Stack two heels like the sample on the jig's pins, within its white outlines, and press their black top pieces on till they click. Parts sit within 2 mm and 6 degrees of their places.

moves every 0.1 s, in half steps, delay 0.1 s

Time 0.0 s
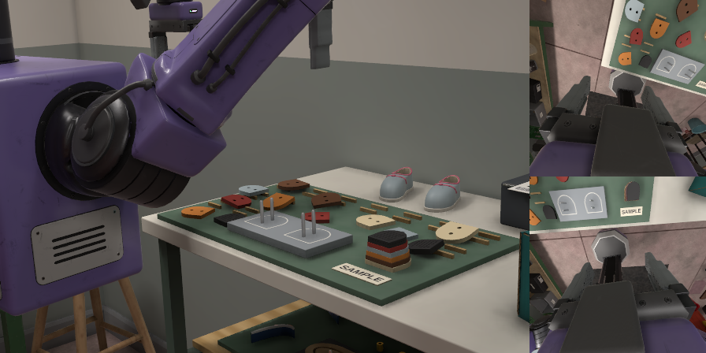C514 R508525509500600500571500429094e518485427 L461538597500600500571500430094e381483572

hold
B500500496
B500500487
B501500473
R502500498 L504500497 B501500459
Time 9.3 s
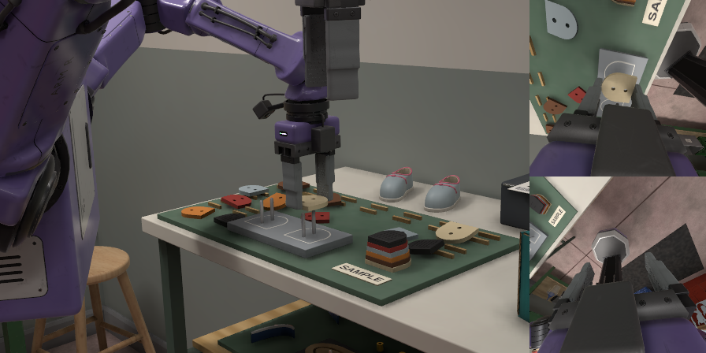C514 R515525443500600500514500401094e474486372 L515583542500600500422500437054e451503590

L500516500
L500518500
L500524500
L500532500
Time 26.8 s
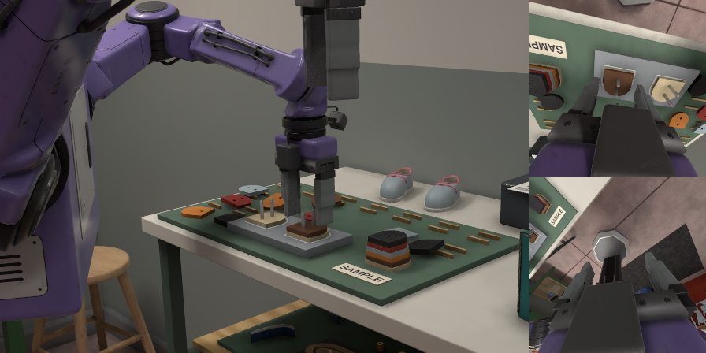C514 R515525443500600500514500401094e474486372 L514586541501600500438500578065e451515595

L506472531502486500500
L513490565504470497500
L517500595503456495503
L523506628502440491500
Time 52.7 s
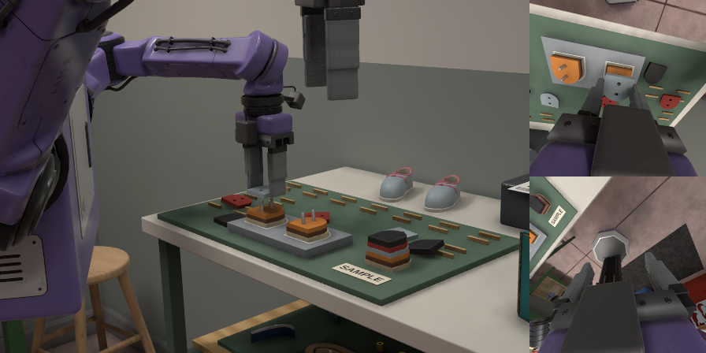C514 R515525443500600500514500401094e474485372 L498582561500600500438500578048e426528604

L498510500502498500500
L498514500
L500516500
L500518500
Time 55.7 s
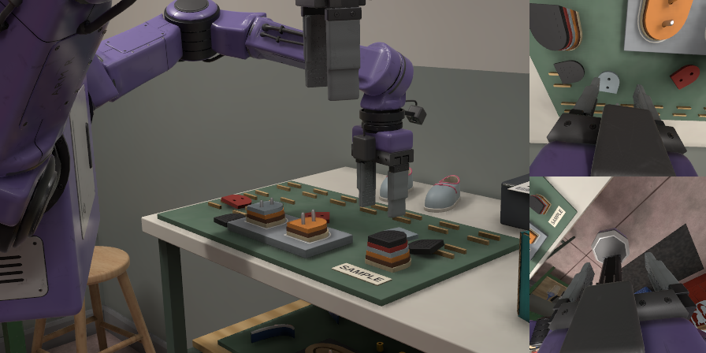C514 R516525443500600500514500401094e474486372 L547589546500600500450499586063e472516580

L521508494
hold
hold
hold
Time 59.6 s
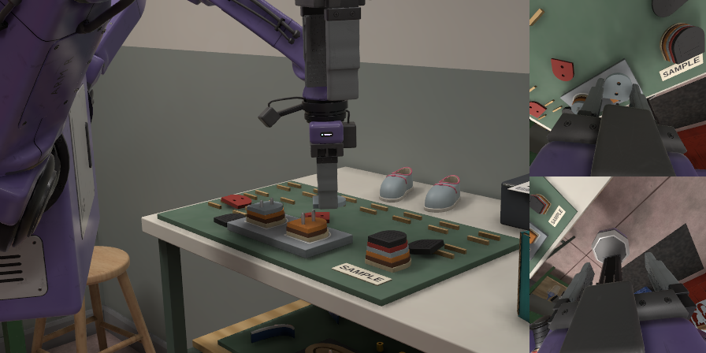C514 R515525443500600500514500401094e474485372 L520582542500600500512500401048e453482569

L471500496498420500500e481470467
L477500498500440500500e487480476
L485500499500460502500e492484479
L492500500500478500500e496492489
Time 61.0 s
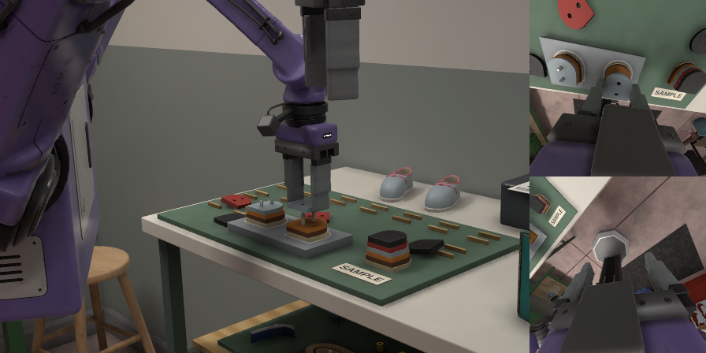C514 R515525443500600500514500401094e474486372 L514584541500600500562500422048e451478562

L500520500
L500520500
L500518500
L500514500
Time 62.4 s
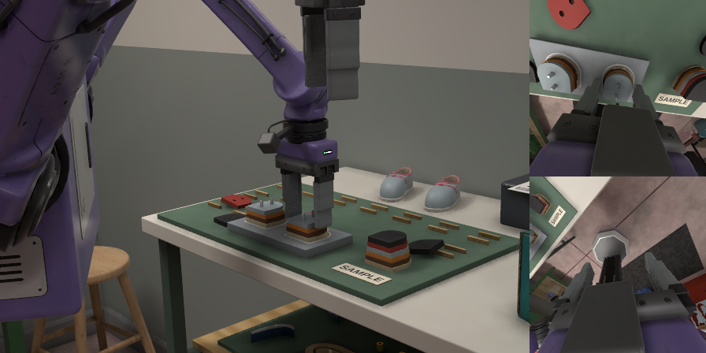C514 R516525443500600500514500401094e474486372 L514588541500600500562500422060e453478562

L499464506500496500500
L502478520500486500500e485496509
L508490539500474500503
L510498563500456500500
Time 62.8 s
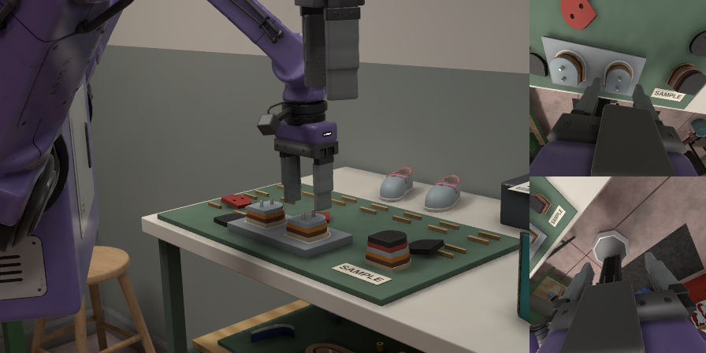C514 R515525443500600500514500401094e474485372 L514582543500600500566500425061e450477563

L512502583500442500500
L514504601500430500500
L513512608500424500500e509512513
L513524599500430500500
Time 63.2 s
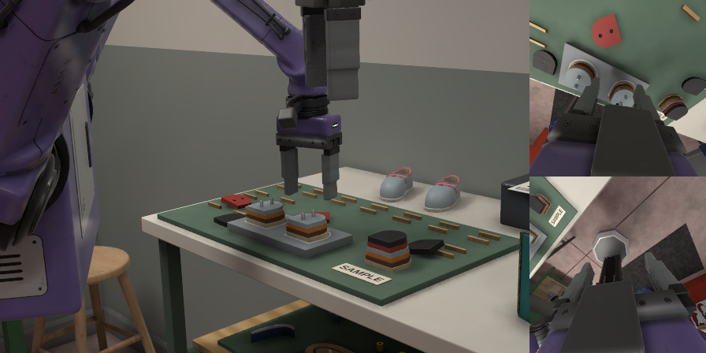C514 R515525443500600500514500401094e474485372 L517583558500600500589500454063e450477564

L510536584500440500500
L508536560500458500500
L505530538502474500500
L503516518502488500500
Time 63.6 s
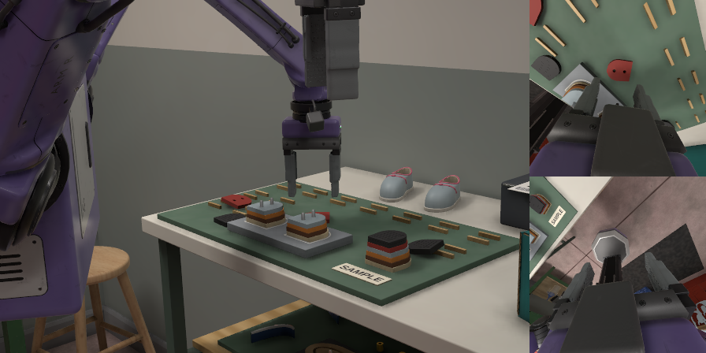C514 R516525443500600500514500401094e474485372 L518588573500600499599500487063e454481566

hold
hold
L498500500500500500500
hold
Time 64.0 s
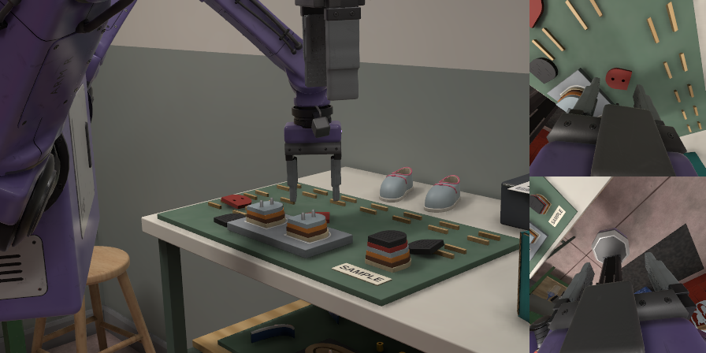C514 R515525443500600500514500401094e474485372 L519590574500600500600500491063e455481566

L500502500
L500512500
L500526500
L498538500
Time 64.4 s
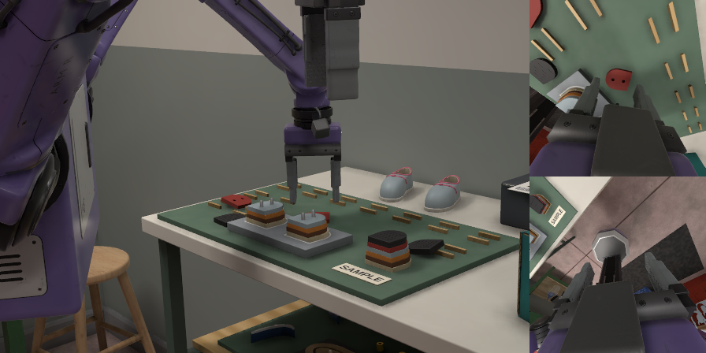C514 R515525443500600500514500401094e474485372 L519591574500600500600500491063e455481566

L500542500
L500534500
L500524500
hold
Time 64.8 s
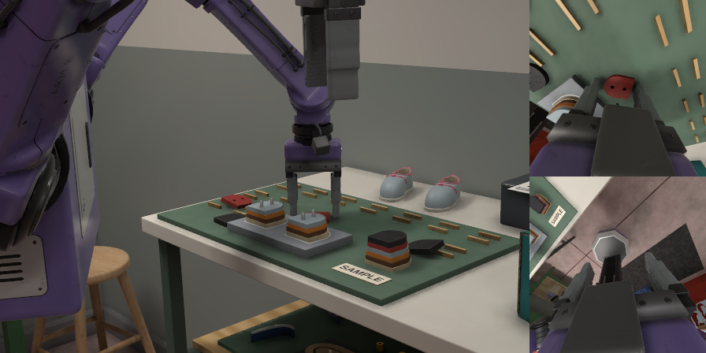C514 R516525443500600500514500401094e474485372 L519598574500600500600500491063e459485567

L500504500500498500476
hold
L500500500
hold
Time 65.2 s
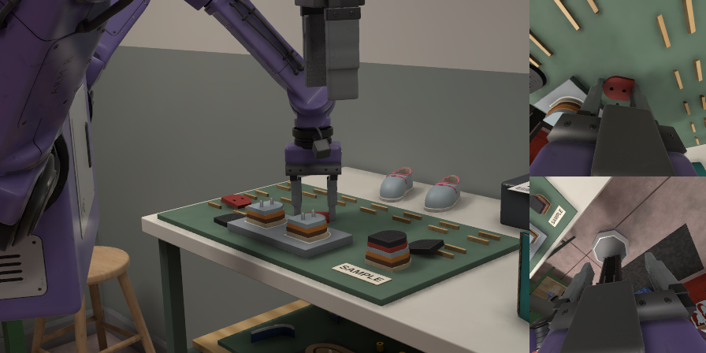C514 R515525443500600500514500401094e474485372 L519599574500600500600500491049e459485567

L500498498500502500500
L500484498500504500500
L499466496500510500500e478488502
L498438488500526500500e460478506
L495422476500546500500e451476510
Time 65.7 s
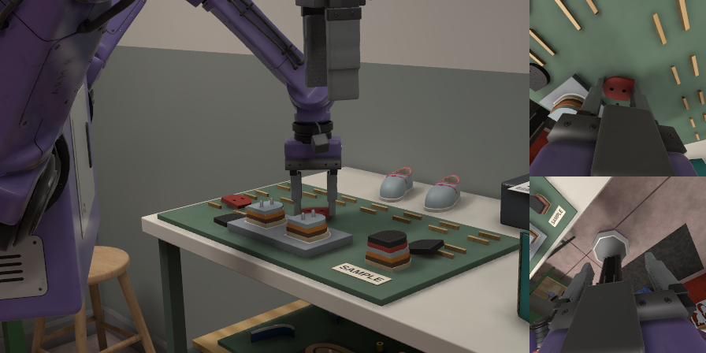C514 R516525443500600500514500401094e474486372 L518594573500600500599500485049e456483567

L495426464500572500500e450480516
L493444454500594500500e460494524
L494470448500608500500e472508532
L493488446500612500500e482516534
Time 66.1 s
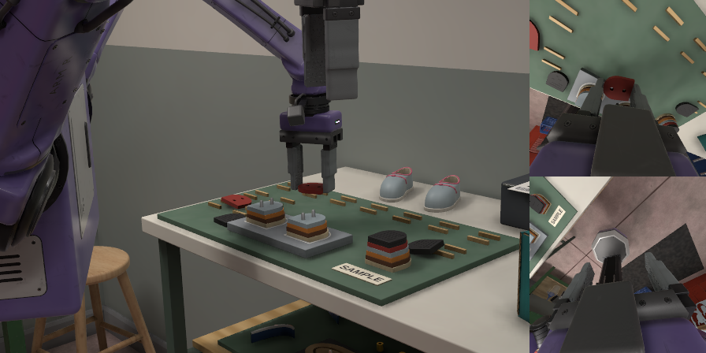C514 R515525443500600500514500401094e474485372 L517582566500600500578500437049e448481571

L493498446500614500500e493524536
L493500444500614500500e497526535
L493500444500614500500e501530535
L493500444500614500500e504530532
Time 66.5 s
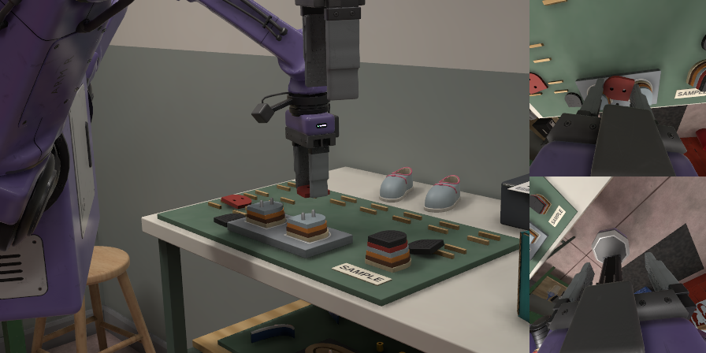C514 R515525443500600500514500401094e474485372 L516582557500600500526500403049e447484575

L493500446500614500500e508532529
L493500446500612500500e511530524
L492500451500604500500e512528520
L493500454500594500500e513526516
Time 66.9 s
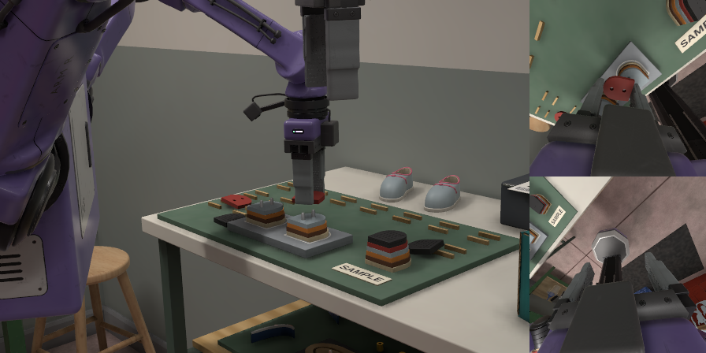C514 R515525443500600500514500401094e474485372 L515582546500600500449500414049e448490582

L495500466498570500500
L497500476498548500500
L498500488500524500500
L499500496500510500500
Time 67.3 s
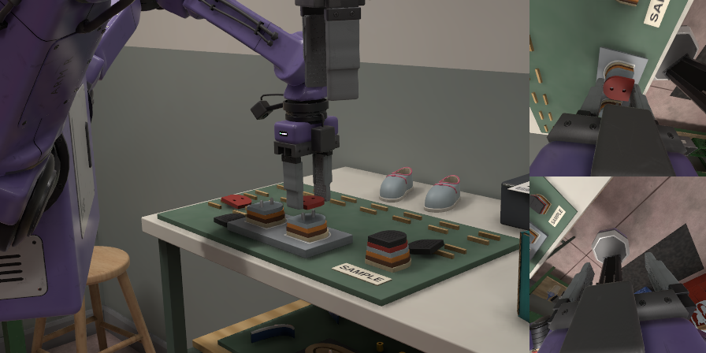C514 R516525443500600500514500401094e474485372 L514582541500600500422500437049e450493583

hold
hold
hold
L500506498
L500510498
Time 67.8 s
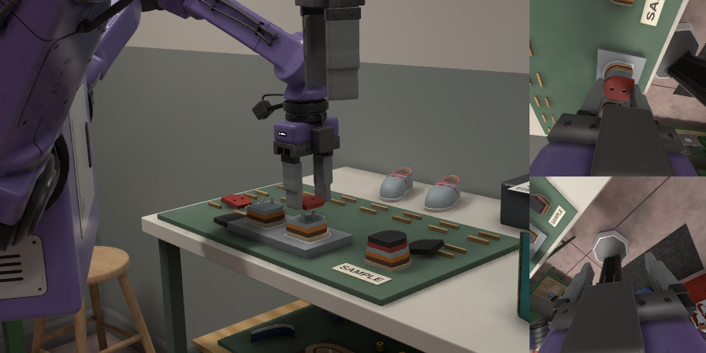C514 R515525443500600500514500401094e474485372 L514583541500600500422500438049e450493583

L498516498
L500516500
L500518500
L500518500
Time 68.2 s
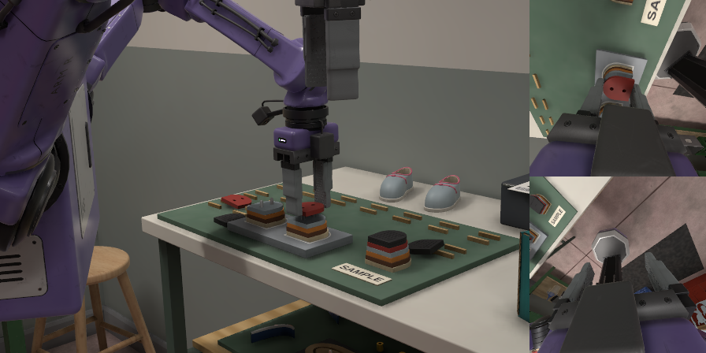C514 R515525443500600500514500401094e474485372 L514586541500600500422500438049e451494583

L500514500
L500510500500500500511
L500506500
hold
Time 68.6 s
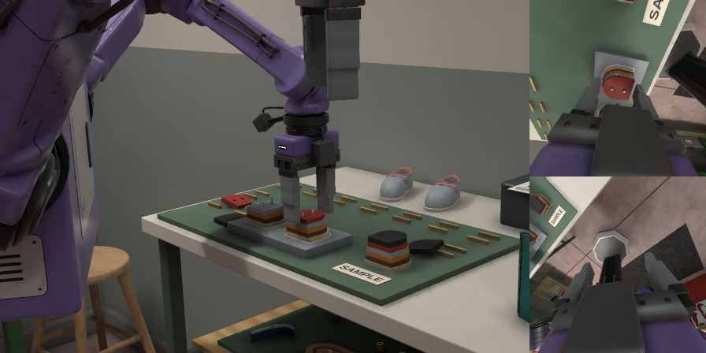C514 R515525443500600500514500401094e474485372 L514588541500600500422500438060e452494583

hold
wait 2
L500490498
L498480500
L498468502
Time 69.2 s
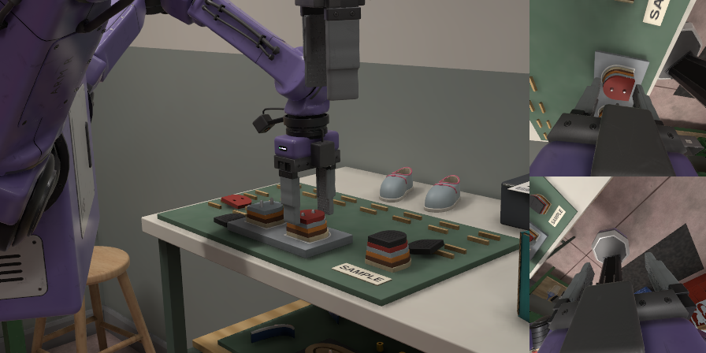C514 R516525443500600500514500401094e474485372 L514587541500600500422500438060e452494583

L494464511502500502500
L486472531503498504500e471500516
L472484556503496505497e459510529
L457494592504492509500e439522543
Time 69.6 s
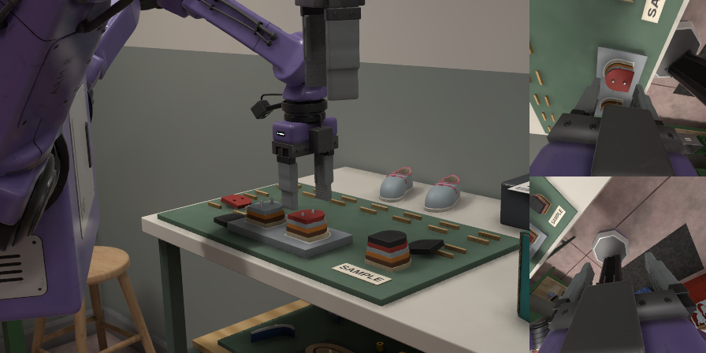C514 R516525443500600500514500401094e474485372 L513582544499600501422500437060e447493585

L444498619506490511500e424526548
L434500639507490515500e414534548
L432500640507490515500e415536543
L443502615507492513500e432532530
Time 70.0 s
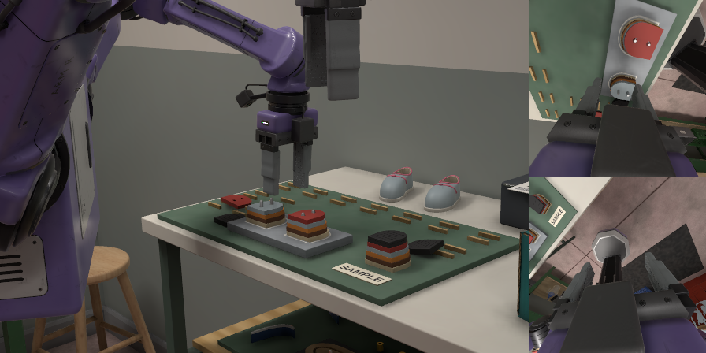C514 R515525443500600500514500401094e474486372 L503581565492600503426496433057e432499594

L458504586506494509500e452538526
L470506565506496509500e460596545
L473506560505496507500e461642552
L472510563505494507500e462666546
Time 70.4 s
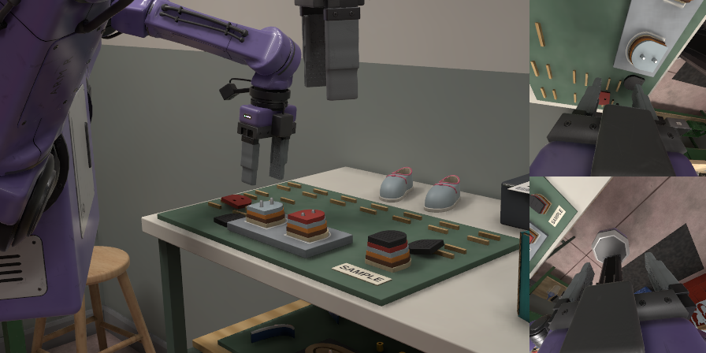C514 R515525443500600500514500401094e474486372 L496581580487599505429494430057e424507599

L465522578507494507500e464676525
L457536592508492509500e463664507
L459540583508494509500e467618496
L468536563505494507500e472558493
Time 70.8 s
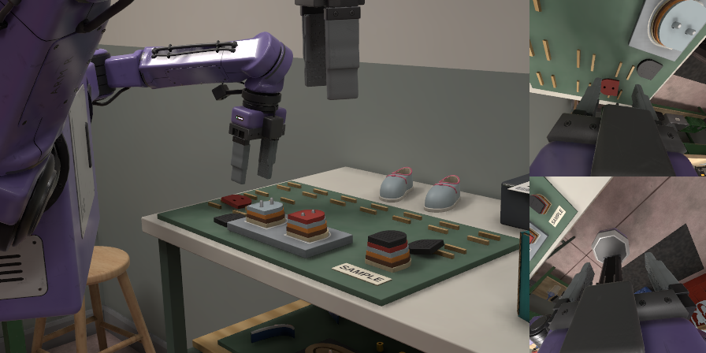C514 R515525443500600500514500401094e474485372 L489586595482598507432493427057e416544604

L482520534
L493508516
L499500504502500502500
hold
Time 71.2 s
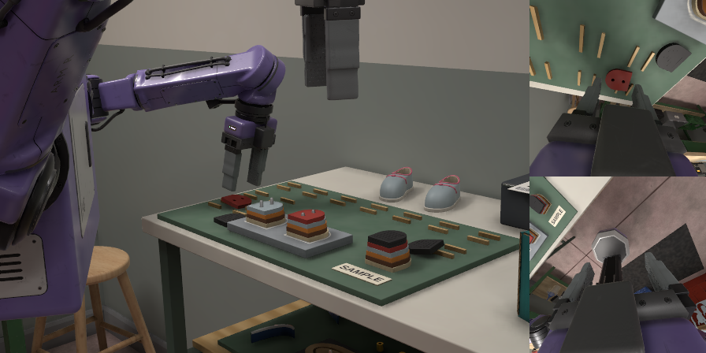C514 R515525443500600500514500401094e474485372 L486589601480598508433493426057e414546604

L500500500
L500502500500500500505
L498512500
L496522501502498500500
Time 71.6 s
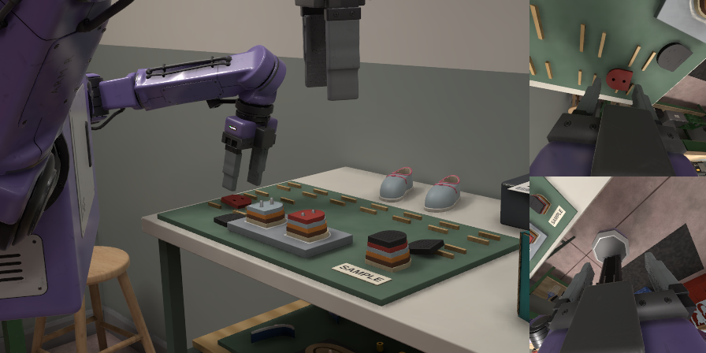C514 R515525443500600500514500401094e474485372 L486590601480597509433493426062e414546604

L492532502e491508498
L492536502e487504498
L492530502e494498499
L495522503
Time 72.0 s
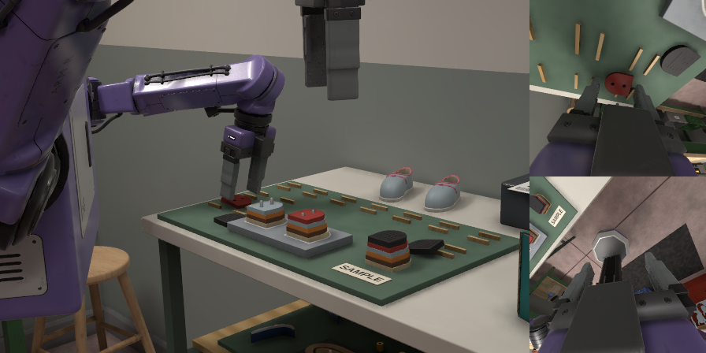C514 R515525443500600500514500401094e474485372 L485595601479597510434494425062e413547603

hold
L500506500500500500476
hold
hold
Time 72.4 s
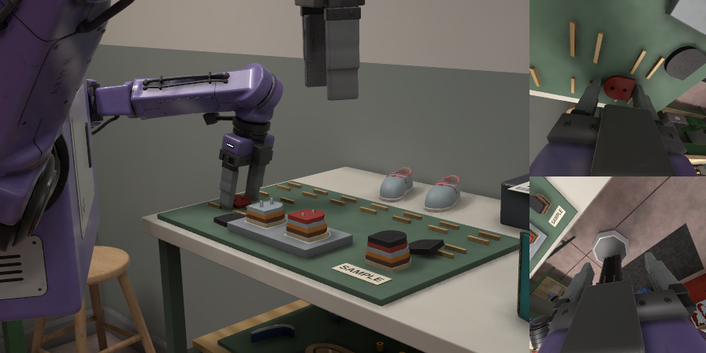C514 R515525443500600500514500401094e474485372 L484597602480597510434494425049e412547603

L500500500
L500496500
L500474498
L501444494
L508420476497504496500
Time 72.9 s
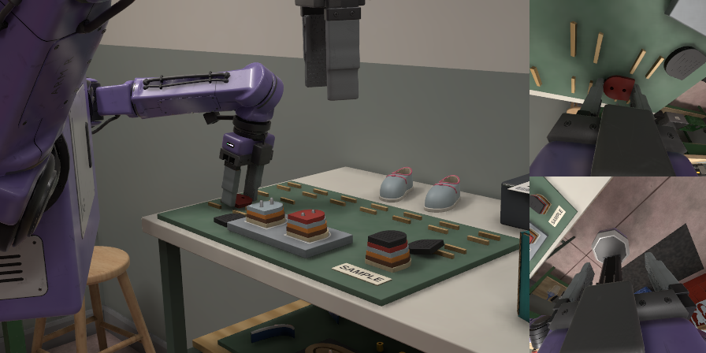C514 R516525443500600500514500401094e474486372 L485595602480597510434494425049e412546604

L516414456495506495500
L526438426492510491500
L534470402491510487500
L541494380491514484500
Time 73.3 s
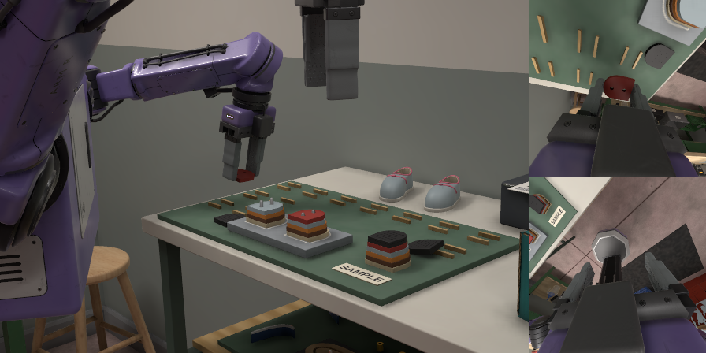C514 R515525443500600500514500401094e474485372 L488582592484598508431494428049e416539605

L543502369488516480500
L543502375488516480500
L536504393489512484500
L526504424491508487500
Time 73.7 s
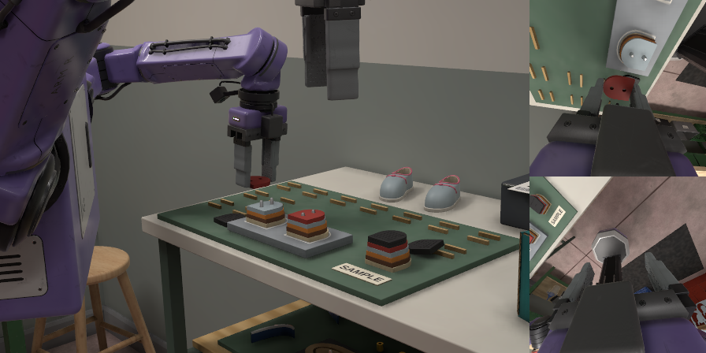C514 R515525443500600500514500401094e474485372 L494582573494600504425498434049e421531605

L517504452494506491500
L509502476
hold
hold
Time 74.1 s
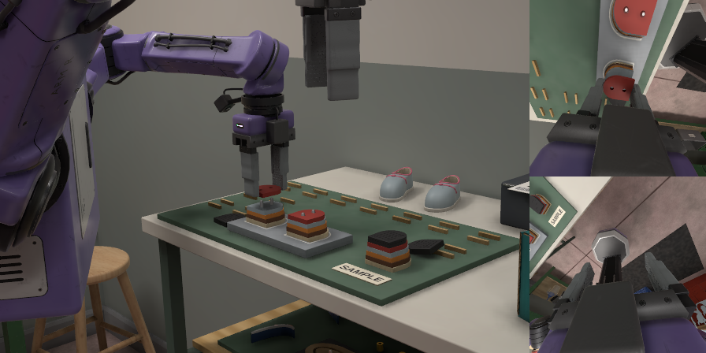C514 R515525443500600500514500401094e474485372 L498582562500600500422500438049e426524604

hold
L500504500
L500510500
L498514500
L500516500
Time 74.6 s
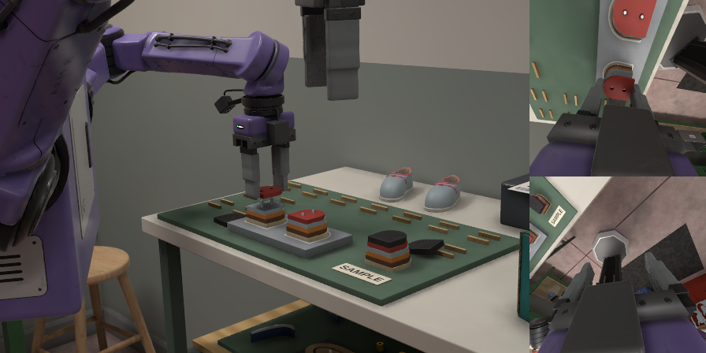C514 R515525443500600500514500401094e474485372 L498583562500600500422500438049e426525604

L500518500
L500518500
L500516500
L500512500500500498511
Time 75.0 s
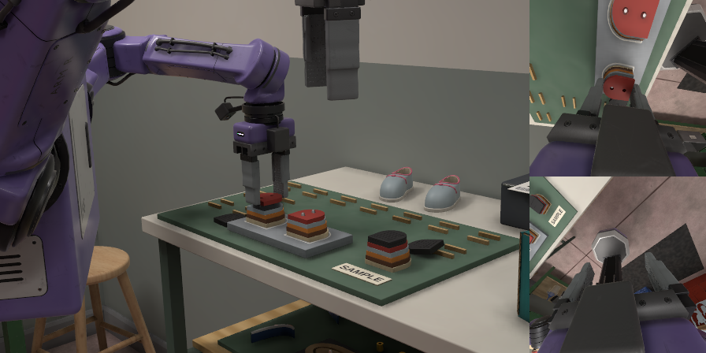C514 R515525443500600500514500401094e474485372 L498586562500600500422500438049e426525604

hold
hold
hold
L500492500
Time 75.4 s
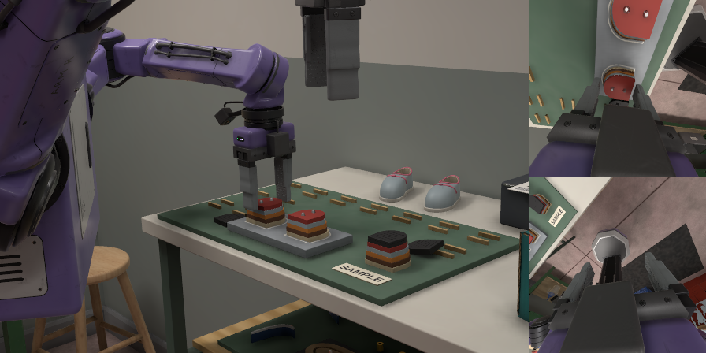C514 R515525443500600500514500401094e474485372 L498588562501600500422500438060e426526604

L500484500
L500474500
L496472503
L481478516500502500500
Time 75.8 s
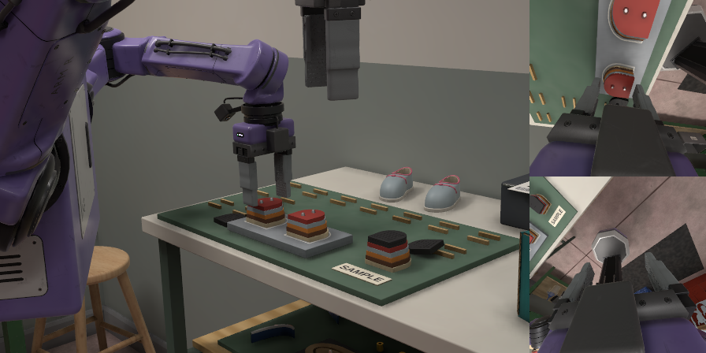C514 R516525443500600500514500401094e474485372 L498584562501600500422500438060e425526604

L460488532500506500500
L433506554500510502500
L421522566500512502500e406646486
L436540556500510502500e420620477
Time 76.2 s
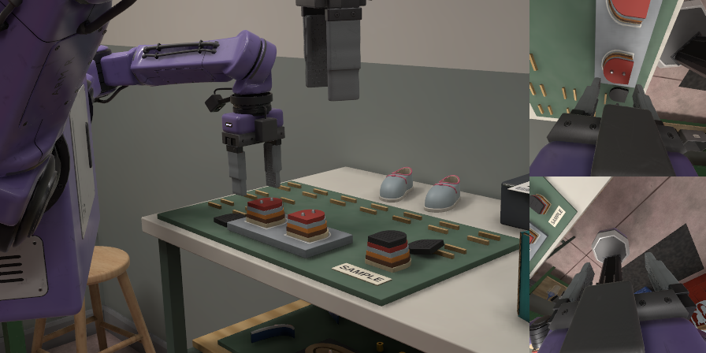C514 R516525443500600500514500401094e474486372 L490583568501600500419500441060e413545604

L460546534502506502500
L484534513
L495516503502502502500
hold
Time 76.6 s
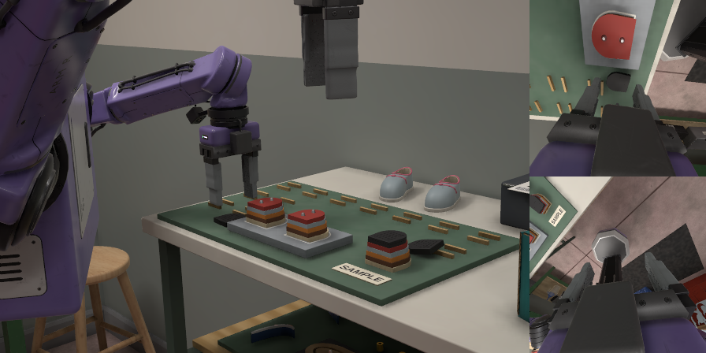C514 R515525443500600500514500401094e474485372 L483590574500600500417500444060e406554601

hold
hold
hold
L502514500
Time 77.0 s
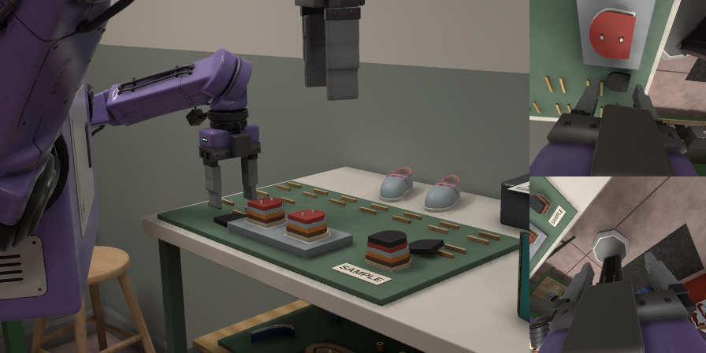C514 R515525443500600500514500401094e474486372 L483590574500600500417500444060e406554601

L502526500
L502538500
L500540498
L500534498
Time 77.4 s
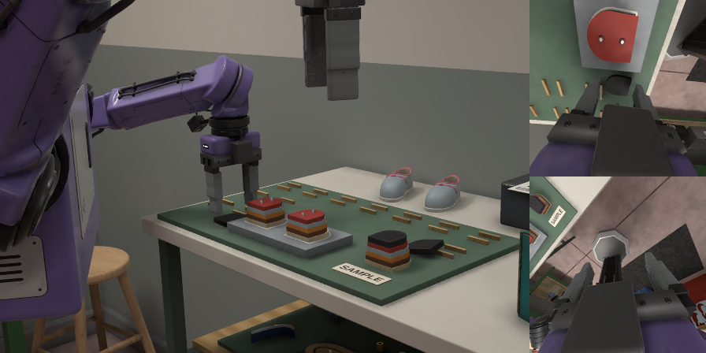C514 R515525443500600500514500401094e474486372 L483594574500600500417500444060e405556600

L500524498
L500512500
L500512500500500500477
hold
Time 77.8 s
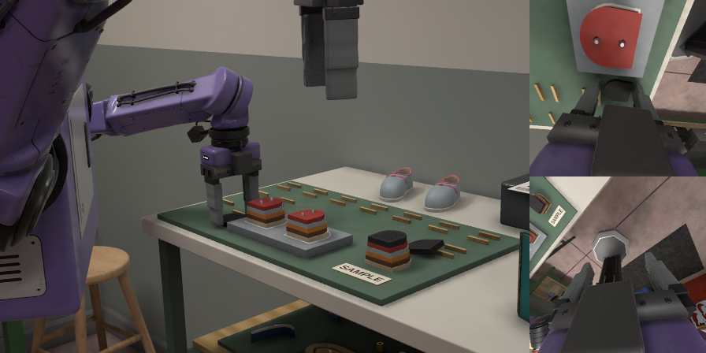C514 R515525443500600500514500401094e474485372 L483597574501600501417502444060e405557600

hold
hold
L498506498
L498482498
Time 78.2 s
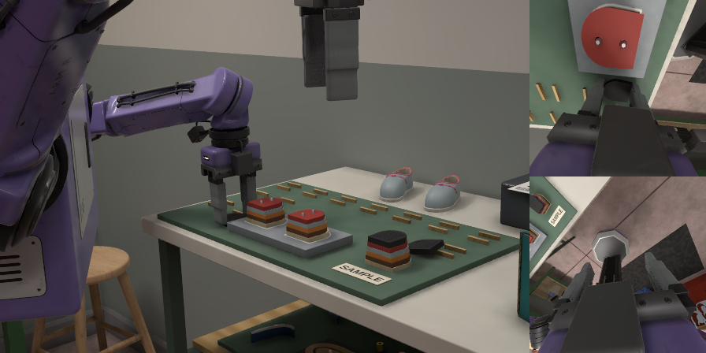C514 R515525443500600500514500401094e474486372 L484597574501600502417502444047e405557600

L498450498
L502420498
L507410493
L524436477500496502500
